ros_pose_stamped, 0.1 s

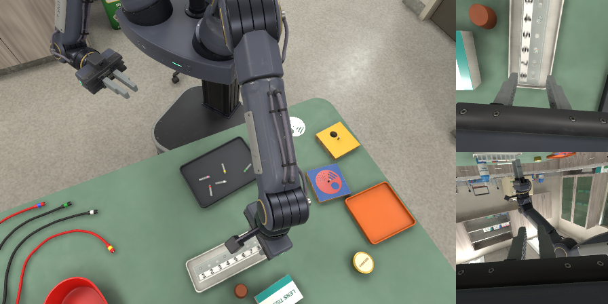R 409 113 180, 10 99 1, -99 10 0, 16. L 517 550 44, 7 -5 -100, -52 -85 0, 44. Camera 681 561 753, -40 -24 -88, -54 84 1
right_pose: {position: {x: 0.4089, y: 0.1131, z: 0.1804}, orientation: {x: -0.472, y: 0.523, z: 0.476, w: 0.526}}
right_gripper: {position: 0.0165}
left_pose: {position: {x: 0.5165, y: 0.5501, z: 0.0440}, orientation: {x: 0.962, y: -0.271, z: 0.043, w: 0.014}}
left_gripper: {position: 0.0437}

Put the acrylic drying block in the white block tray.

right_pose: {position: {x: 0.4089, y: 0.1131, z: 0.1805}, orientation: {x: -0.472, y: 0.523, z: 0.476, w: 0.526}}
left_pose: {position: {x: 0.5026, y: 0.5389, z: 0.0687}, orientation: {x: 0.962, y: -0.271, z: 0.043, w: 0.014}}
